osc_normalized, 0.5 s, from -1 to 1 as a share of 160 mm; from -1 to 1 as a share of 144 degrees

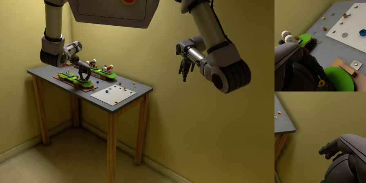R 307 -329 1006, 0 0 -100, 100 0 0, 96, tips 15 -12 123, 26 105 124, 5 106 125, -16 106 122, -40 102 103. L 483 297 846, -1 1 -100, -68 73 1, 11, tips 15 -33 124, 22 -61 126, 5 -59 125, -12 -41 58, -27 -37 54. Base. Camera -693 -130 1348, 90 4 -43, 9 -99 8

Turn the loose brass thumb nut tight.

[0.000, 0.000, 0.000, 0.000, 0.000, 0.000, -1.00, 0.000, 0.000, 0.000, 0.000, 0.000, 0.000, 0.000, 0.000, 0.000, 0.000, 0.000, 0.000, 0.000, 0.000, 0.000, 0.006, -0.009, 0.008, -0.001, -0.001, 0.248, 0.69, -0.001, -0.008, 0.000, 0.000, 0.000, 0.000, 0.000, -0.009, 0.000, 0.000, 0.002, 0.035, 0.000, 0.004, 0.025, 0.000, 0.000, 0.000]
